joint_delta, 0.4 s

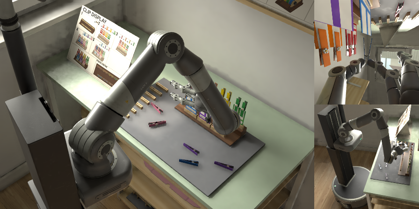R joints -16 55 -32 108 55 130 72, 608 183 197, 16 98 -14, -98 17 7, 4, tips 0 -16 175, 30 94 177, 0 11 177, -30 94 176. Torso joints 731. Base. Camera -231 -852 1361, 38 61 -69, 84 -54 0

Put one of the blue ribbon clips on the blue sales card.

R505543509482510507475496t500508497i500500500m500488495r500500500 B500500500
